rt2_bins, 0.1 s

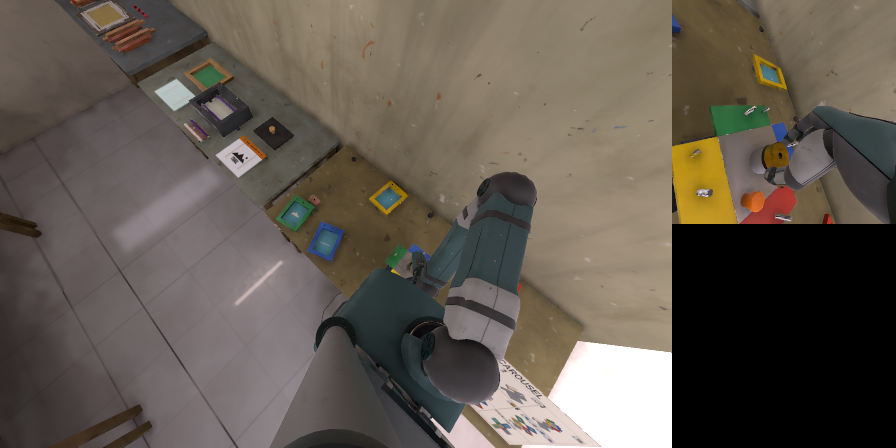R 332 82 956, 9 -16 -98, 87 50 0, 21, tips 15 20 124, 16 70 125, 7 43 68. Base. Camera -18 210 1892, 27 24 -93, 66 -75 0

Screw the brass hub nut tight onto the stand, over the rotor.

0 128 128 128 132 130 122 240 128 130 128 128 127 128 128 128 128 128 128 128
